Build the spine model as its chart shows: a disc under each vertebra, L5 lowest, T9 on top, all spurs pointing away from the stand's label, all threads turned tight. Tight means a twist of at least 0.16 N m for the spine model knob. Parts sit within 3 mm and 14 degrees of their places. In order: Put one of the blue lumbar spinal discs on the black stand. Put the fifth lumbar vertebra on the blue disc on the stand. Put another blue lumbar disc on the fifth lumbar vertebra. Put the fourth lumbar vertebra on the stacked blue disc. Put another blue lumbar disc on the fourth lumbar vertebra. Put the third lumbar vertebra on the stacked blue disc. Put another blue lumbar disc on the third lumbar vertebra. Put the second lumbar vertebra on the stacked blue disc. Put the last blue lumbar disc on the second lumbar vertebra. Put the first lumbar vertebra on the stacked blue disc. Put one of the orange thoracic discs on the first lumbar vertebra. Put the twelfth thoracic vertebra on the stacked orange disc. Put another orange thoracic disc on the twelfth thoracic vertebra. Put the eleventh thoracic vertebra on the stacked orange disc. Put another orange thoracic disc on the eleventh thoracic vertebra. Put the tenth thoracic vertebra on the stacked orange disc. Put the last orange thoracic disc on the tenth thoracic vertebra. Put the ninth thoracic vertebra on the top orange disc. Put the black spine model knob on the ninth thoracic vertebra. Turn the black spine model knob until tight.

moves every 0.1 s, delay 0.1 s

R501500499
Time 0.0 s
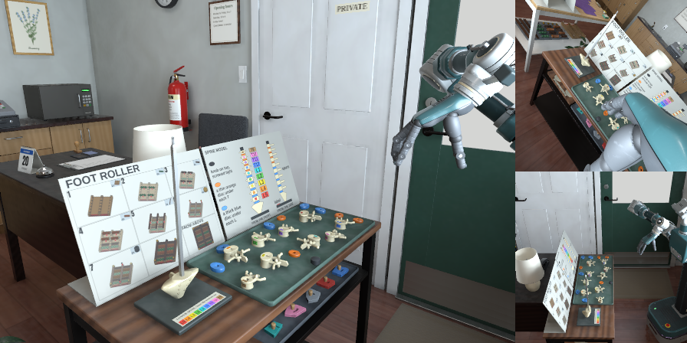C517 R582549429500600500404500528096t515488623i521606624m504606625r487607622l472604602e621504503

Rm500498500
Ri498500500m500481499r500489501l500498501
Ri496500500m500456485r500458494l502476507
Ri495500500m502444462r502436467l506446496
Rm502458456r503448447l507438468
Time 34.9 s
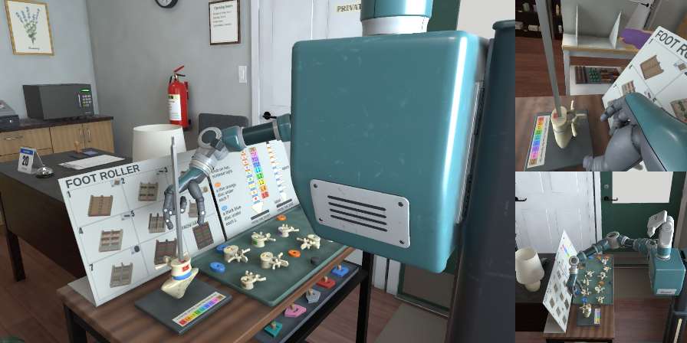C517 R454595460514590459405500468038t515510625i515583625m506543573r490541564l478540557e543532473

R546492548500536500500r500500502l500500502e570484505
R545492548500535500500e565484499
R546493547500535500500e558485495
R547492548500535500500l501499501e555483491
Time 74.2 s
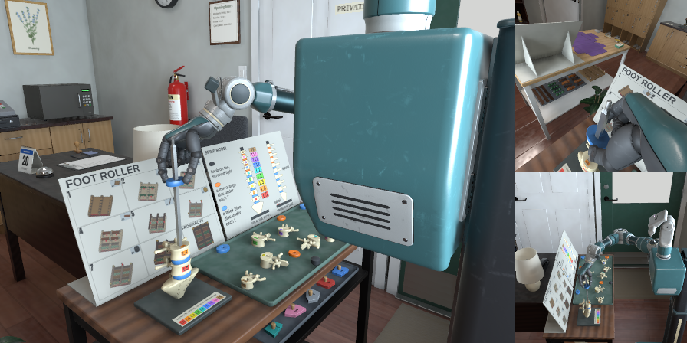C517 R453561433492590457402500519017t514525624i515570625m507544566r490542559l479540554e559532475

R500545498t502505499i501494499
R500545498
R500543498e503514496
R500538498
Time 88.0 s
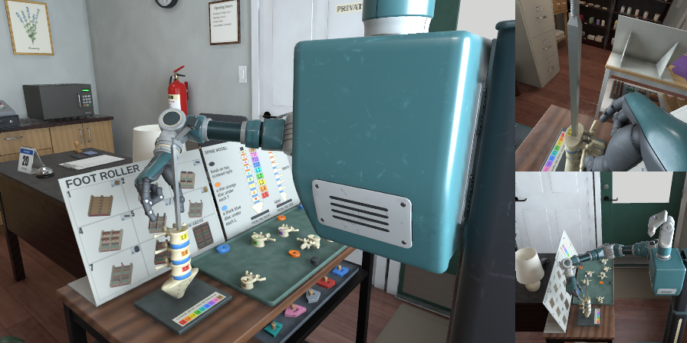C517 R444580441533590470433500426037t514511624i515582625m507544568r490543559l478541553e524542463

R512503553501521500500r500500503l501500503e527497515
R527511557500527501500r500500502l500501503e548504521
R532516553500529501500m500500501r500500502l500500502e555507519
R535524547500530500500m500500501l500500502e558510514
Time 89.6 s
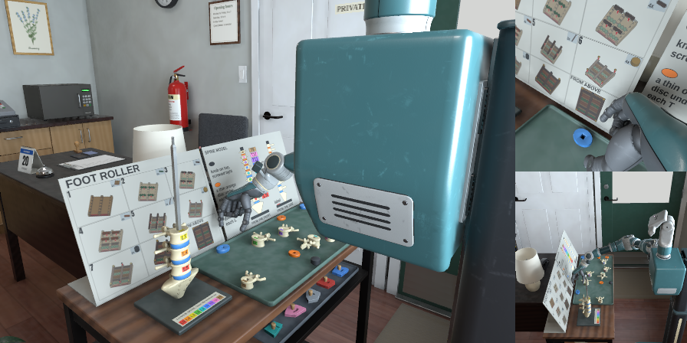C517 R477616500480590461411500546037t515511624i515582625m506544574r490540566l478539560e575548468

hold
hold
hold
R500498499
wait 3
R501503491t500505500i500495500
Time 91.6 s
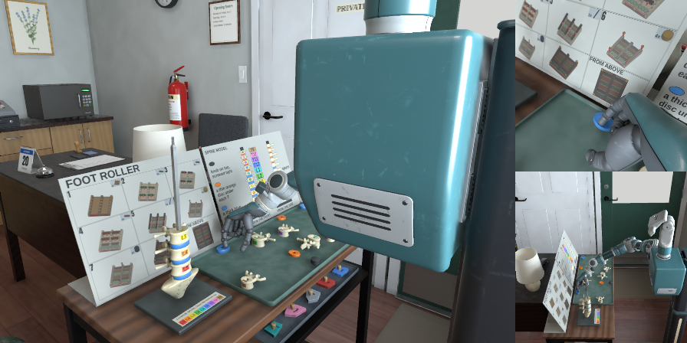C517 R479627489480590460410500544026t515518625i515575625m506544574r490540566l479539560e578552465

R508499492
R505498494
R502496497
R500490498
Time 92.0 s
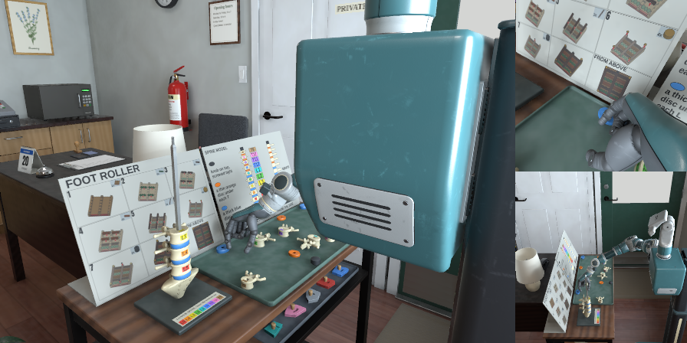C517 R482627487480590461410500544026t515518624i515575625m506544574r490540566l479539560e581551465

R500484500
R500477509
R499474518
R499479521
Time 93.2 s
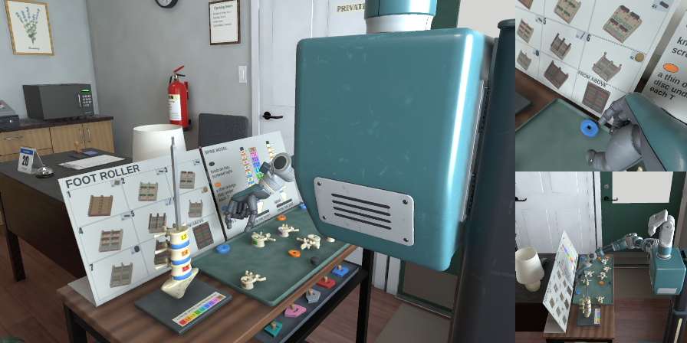C517 R482616496480590461410500544026t515518624i515575625m506544574r490540566l479539560e581546467

R490518486
R491521488501501500500
R495521492
R498516496
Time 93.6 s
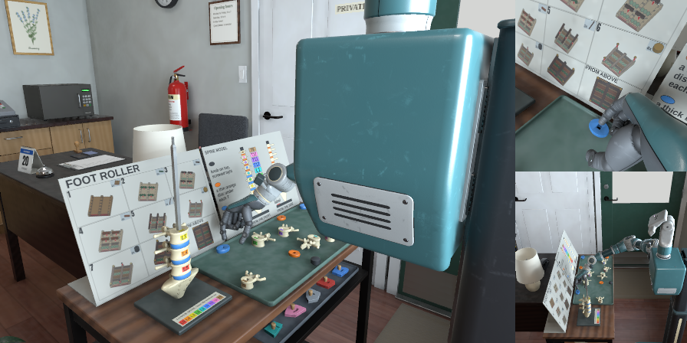C517 R477624491480590461411500545026t515518624i515575625m506544574r490540566l479539560e577551466

R501511498
R501505498
R502501497
R504500495
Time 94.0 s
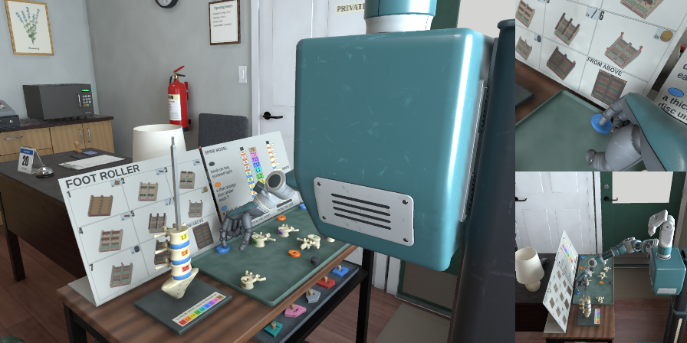C517 R478628491480590461411500545026t515518624i515575625m506544574r490540566l479539560e577553465

R507499493
R508499491
R508499491
R507499491
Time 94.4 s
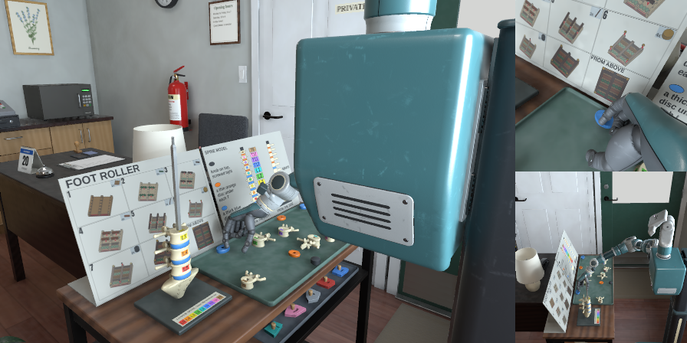C517 R480628488480590461411500545026t515518624i515575625m506544574r490540566l479539560e579552465

R504498495
R502496497
R500489499
R500483500
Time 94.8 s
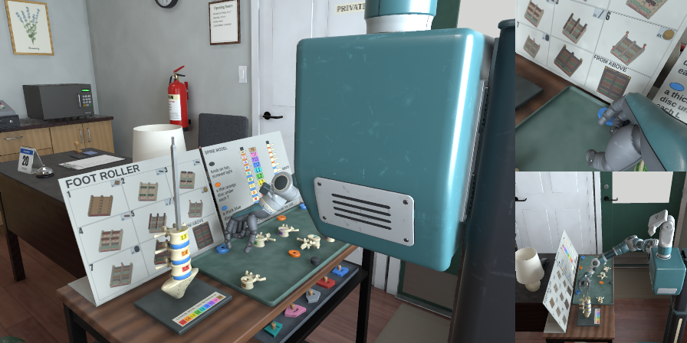C517 R482627487480590461411500545026t515518624i515575625m506544574r490540566l479539560e582551465

R500477509
R499475519
R499478521e495493505
R499487516e494495504
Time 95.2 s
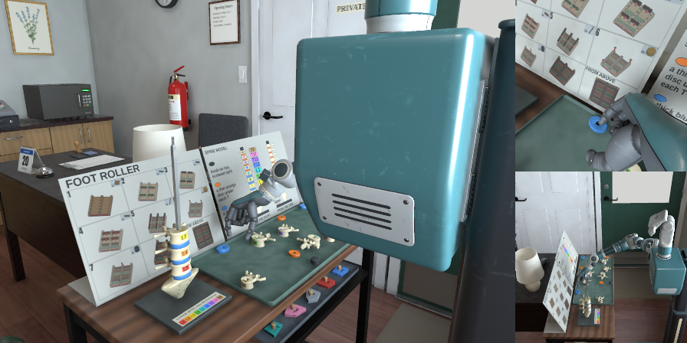C517 R482618492480590461411500545026t515518624i515575625m506544574r490540566l479539560e583547466

R500493508
hold
hold
hold
R496505494
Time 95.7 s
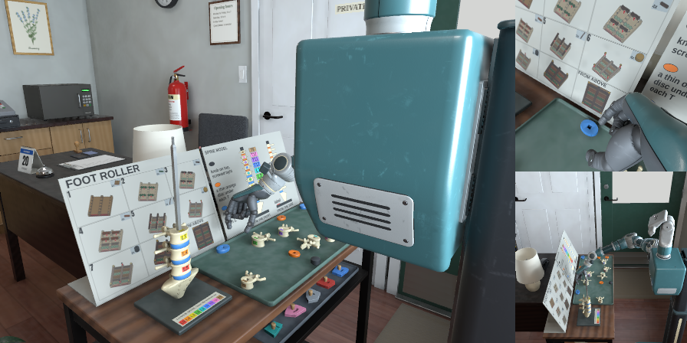C517 R482616496480590461411500545026t515518624i515575625m506544574r490540566l479539560e582546467

R492511490
R489519486
R491523488
R494522491
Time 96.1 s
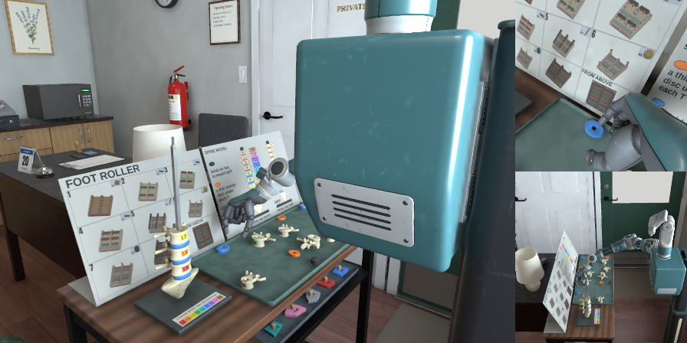C517 R479620493480590461411500545026t515518624i515575625m506544574r490540566l479539560e579548467

R498517496
R500511498
R501507498
R502502497
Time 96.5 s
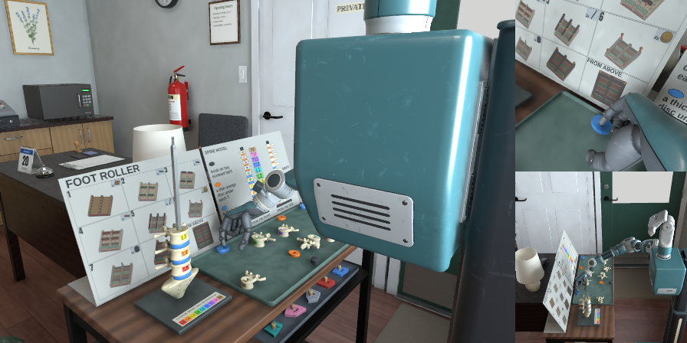C517 R477628491480590461411500545026t515518624i515575625m506544574r490540566l479539560e576553465

R504500495
R507499493
R508499491
R509499490
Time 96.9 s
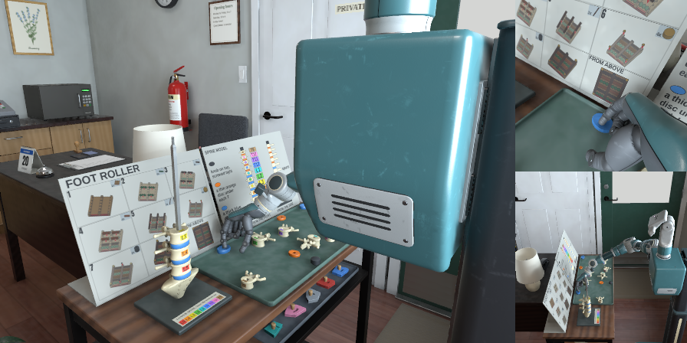C517 R479628490480590461411500545026t515518624i515576625m506544574r490540566l479539560e578553465

R507499491
R504498494
R502496497
R501490499
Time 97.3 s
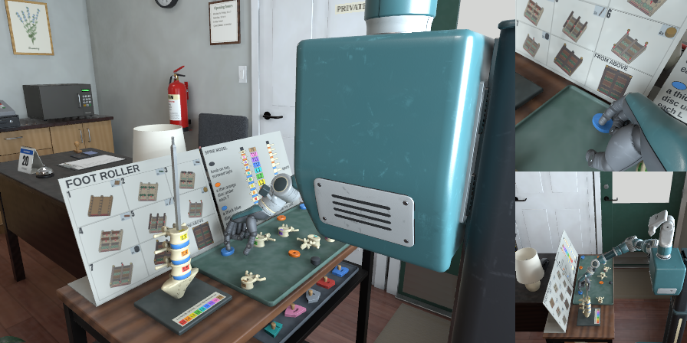C517 R481628487480590461411500545026t515518624i515576625m506544574r490540566l479539560e581551465

R500483501
R499476509
R499474519
R499479521
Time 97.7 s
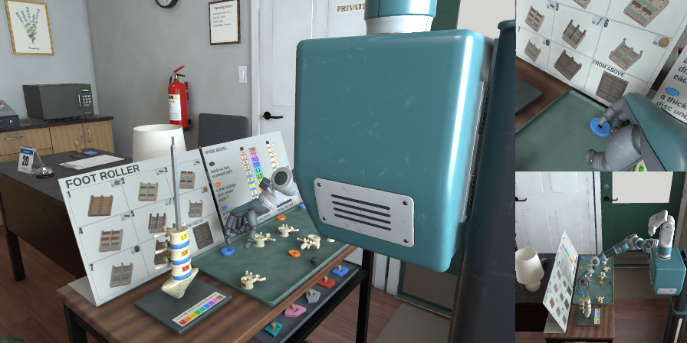C517 R481621489480590461411500545026t515518624i515576625m506544574r490540566l479539560e582548466

R499486516
R500493508
hold
R500499499500500500500
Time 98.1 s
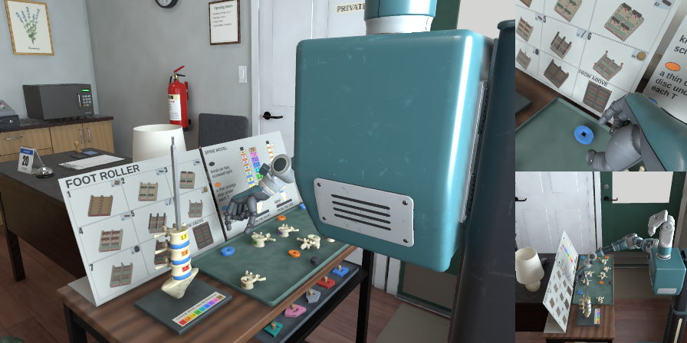C517 R481616496480590461411500545026t515518624i515576625m506544574r490540566l479539560e581547467

hold
R499500498
R496504495
R492509491500499500500e491504500
R486515487500498500500
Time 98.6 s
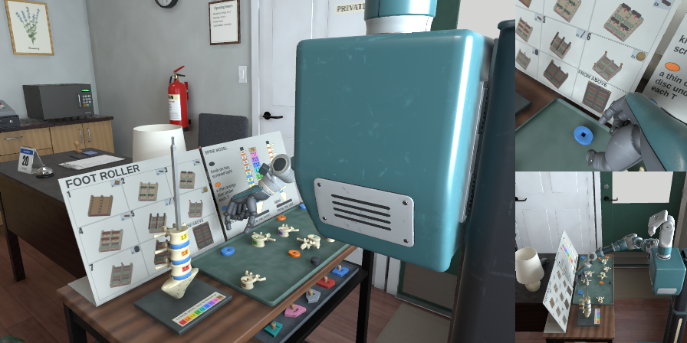C517 R481617495480590461411500545026t515518624i515576625m506544574r490540566l479539560e581547467

R483518486500498500500
R487522488500498500500
R494522493
R499517497
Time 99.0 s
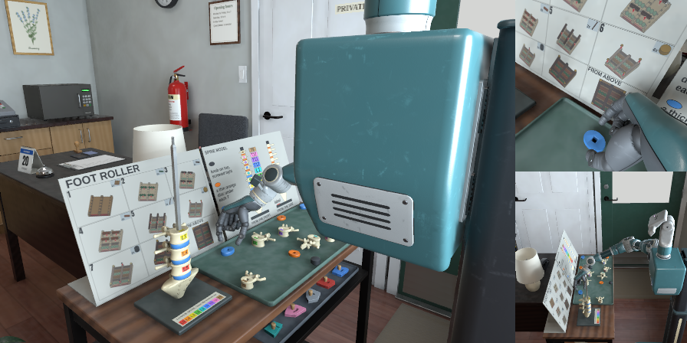C517 R475624491481590460409500542026t515518624i515576625m506544574r490540566l479539560e575552466

R500511499
R500505499
hold
hold
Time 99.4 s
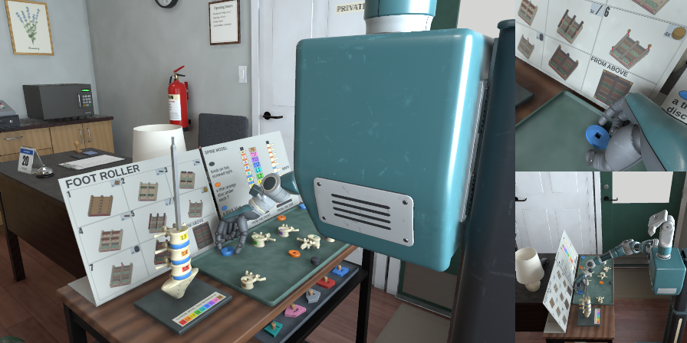C517 R475630490482590460409500542026t515518624i515576625m506544574r490540566l479539560e572555465

hold
Rt500506500i500496500
hold
hold
Rt500505500i500496500
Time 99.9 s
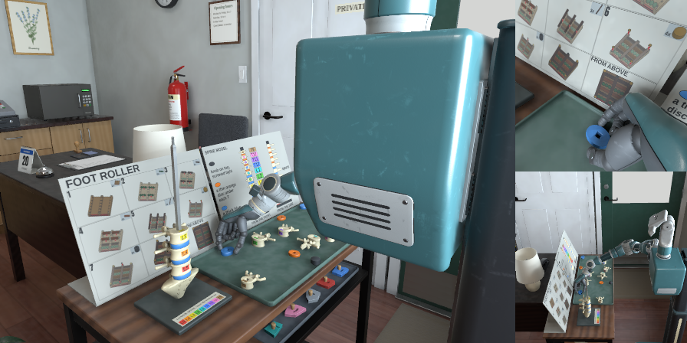C517 R474630490481590460409500542020t515523624i515572625m506544574r490540566l479539560e572555465

Rt500504500
Rt500504500i500496500
Rt500501500i500499500
Rt500505499i500495499m500500498r500500498l500500499
Rt501510497i501490498m500500497r500500497l500500497
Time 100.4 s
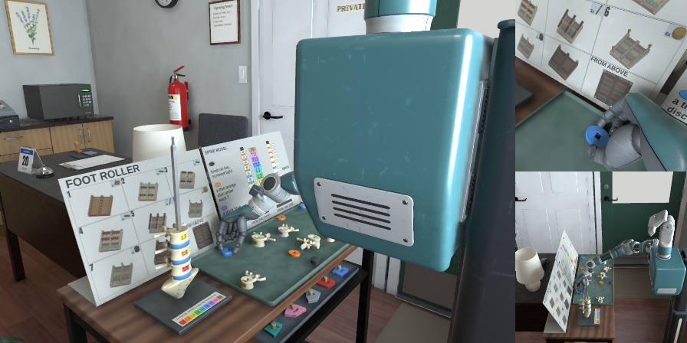C517 R474630490481590460409500542016t515526625i515571625m506544574r490540566l479539560e572555465

Rt501512497i501489498m500500497
R501496499t501512497i501488497m500500497r500500497
R501490498m500500497r500500497l501500498
R500480498m500500497l501501498
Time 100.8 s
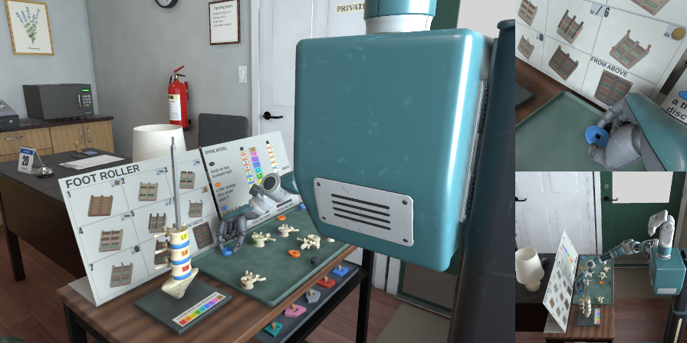C517 R475628490481590460409500542014t515527624i515569625m506544570r490540562l479539556e573554465

R500469497m500500497r500500497l501501498
R499459491m500500497r500500497l500500498
R497450481
R495446472500499500500m500500497r500501497l500500498e513472509
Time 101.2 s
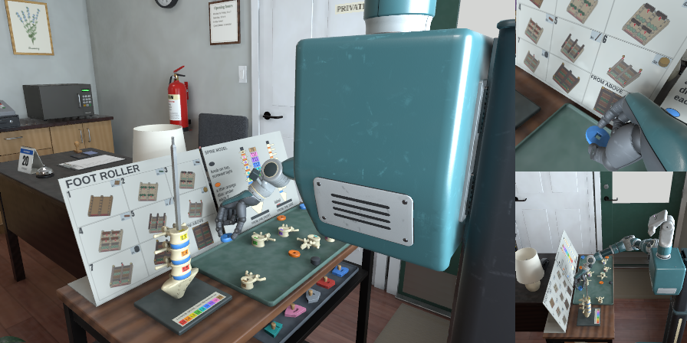C517 R474613487481590461409500542014t515527624i515569625m506544566r490540559l479540554e579546468

R494445467
R493445465
R493444465m500501498r499501499l500501499
R493443467499499500500
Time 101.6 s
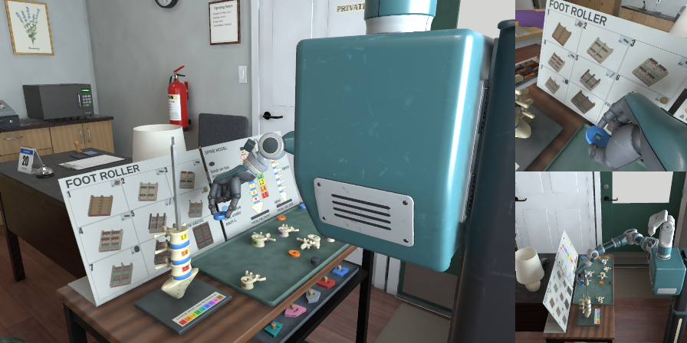C517 R471594476481590461409499542014t515527624i515569625m506544564r491541557l479540552e582538470

R492443468
R492443469500499499500r500501499l500501499
R492443469500499499500
R491441470
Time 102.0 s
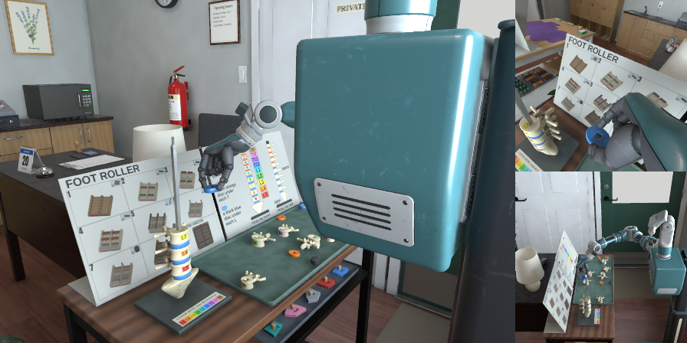C517 R467567462482590461409500541015t515527624i515569625m506545563r490542556l478542551e581531472

R491441471e482486506
R491441472500499500500e478484506
R492442472e477481506
R491447472e475484505
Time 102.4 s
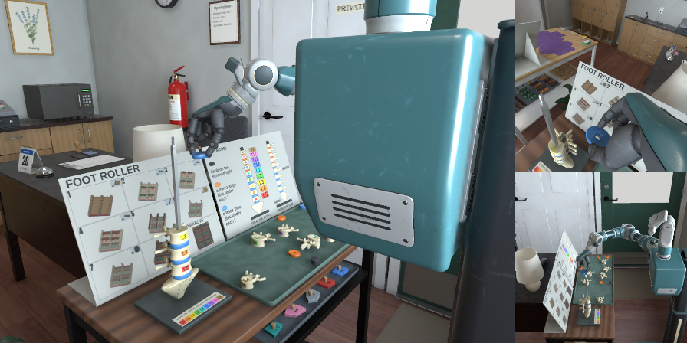C517 R463546453482590461409500541015t515527624i515569625m506545563r490542556l478542551e574527474

R490456473500499500500
R489470476
R490484481
R493493487
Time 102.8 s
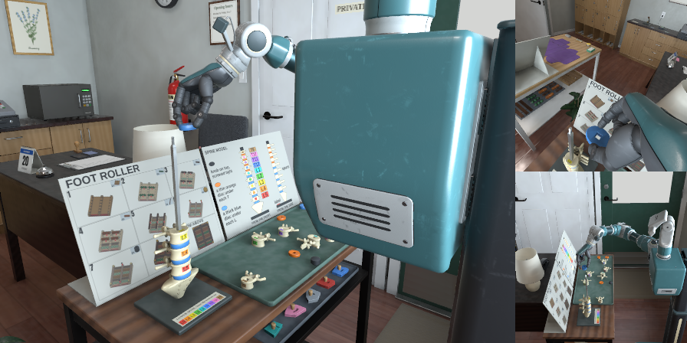C517 R458531444482590460408500540015t515527624i515569625m506545563r490542556l478542551e563521476

R497498493
hold
hold
Rt500512497r500501500
hold
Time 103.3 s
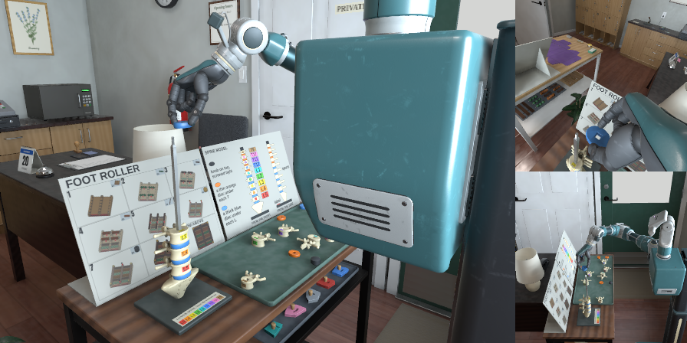C517 R457530442482590460408500540015t515527624i515569625m506545563r490542556l478542551e560520476

hold
hold
hold
R498501491
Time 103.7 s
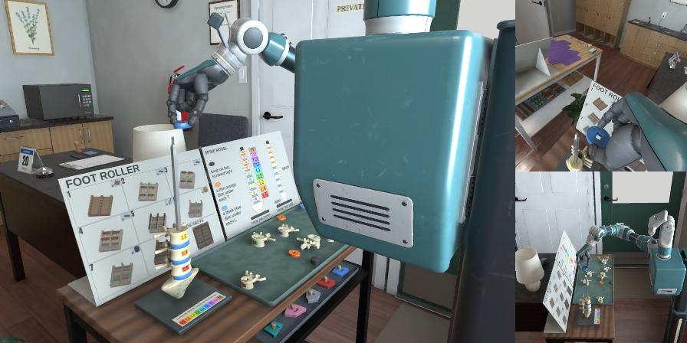C517 R457530442482590460408500540015t514527624i515569625m506545563r490543556l478542551e560520476

R495501483500501500500
R492501476500502500500
R491501476500503500500
R494503482
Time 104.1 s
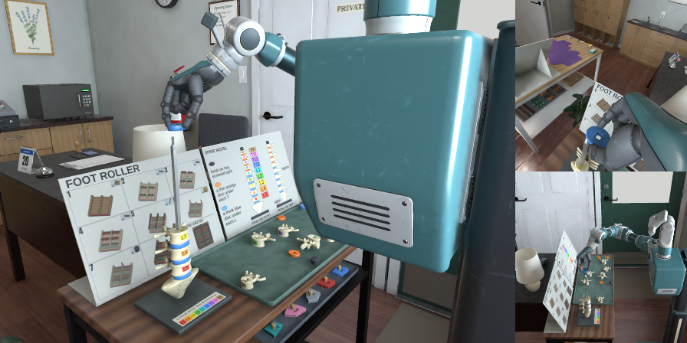C517 R454530434481590461409500542015t514527624i515569625m506545563r490543556l478542551e554520476

R498506491500501500500
R500508497
R501510498
R500512498
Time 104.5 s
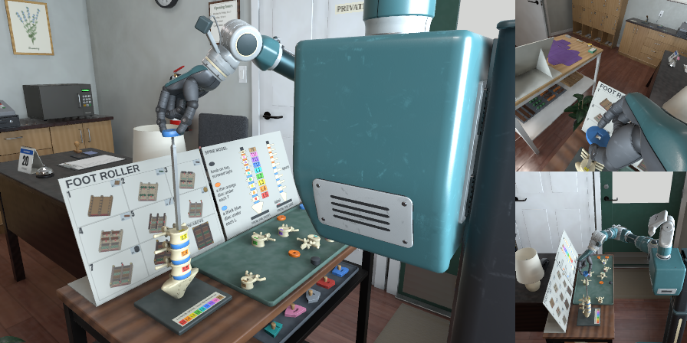C517 R453533432481590461410500543015t514527624i515569625m506545563r490543556l478542551e553521476

R500512498
R500512498
R500514498
R500522499
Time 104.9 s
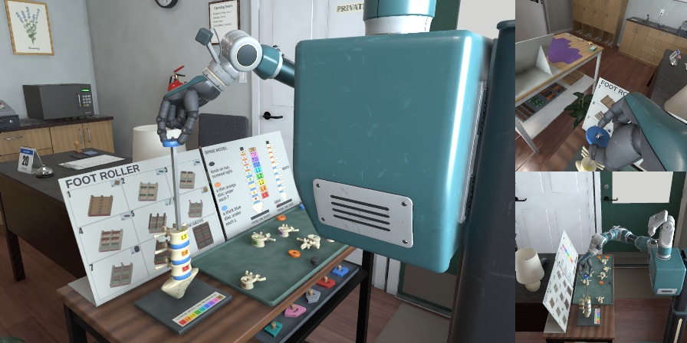C517 R453538432481590461410500543015t514527624i515569625m506545563r490543556l478542551e554524476

R500531499e509510499
R501539498
R501543498
R500546498
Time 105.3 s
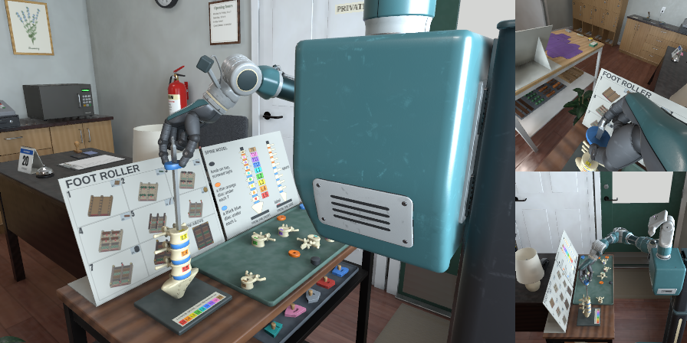C517 R453551432481590461410500543014t514527624i515569625m506545563r490543556l478542551e557528475

R500546498
R500546498500501500500
R500545498
R500540498
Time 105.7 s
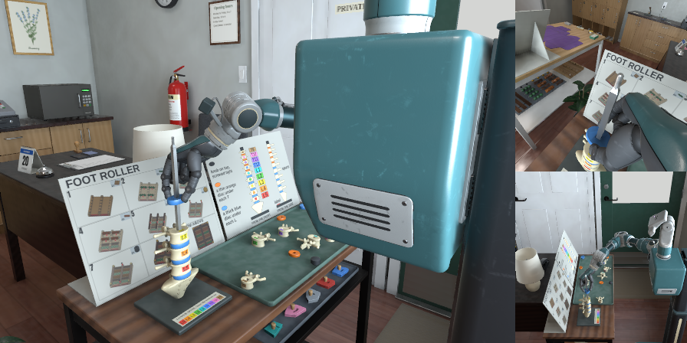C517 R453573432481590460410500544014t514527624i515569625m506545563r490543556l478542551e561539473

R501534498
R500524499
R500516499t503511497
R500508498
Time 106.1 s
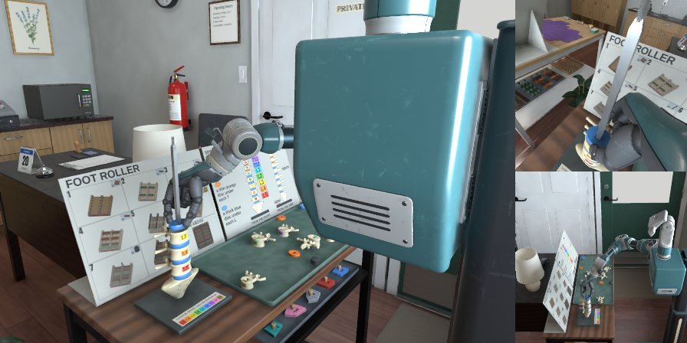C517 R453583432481590460410500543014t514527624i515569625m506545563r490543556l478542551e562543471

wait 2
R500500498t501509498i501491498
Rt500503500i500497500
R500499498t500499500i500501500e500495502
R501498499t500499500i500501500e501494502
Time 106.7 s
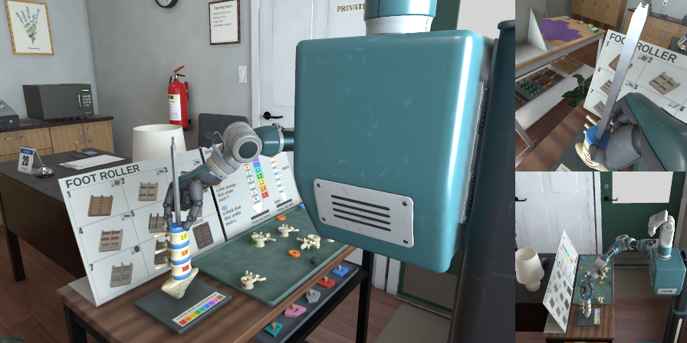C517 R453584432481590460410500544016t514526624i515570625m506545563r490543556l478542551e562544471

R502493502t500498500i500502500
R504487506t500498500i500502500
R508480515t500493500i500506500m500500502r500499501l500499501
R512477525t501489500i500510500m500499506r500499502
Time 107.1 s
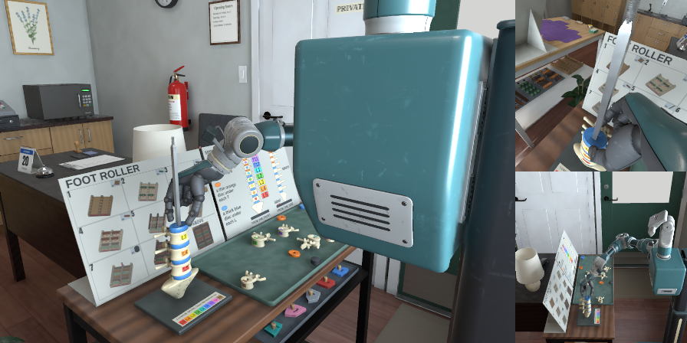C517 R454581434481590460410500543019t514524624i515572625m506545563r490543556l478542551e563542472

R518480536t501490500i500507500r500498506l501498505
R522489543500501500500m500500506r500499504l500499503
R527506547500503500500i500501500m500500506r500497504l501499506
R530521548500504500500r500498503
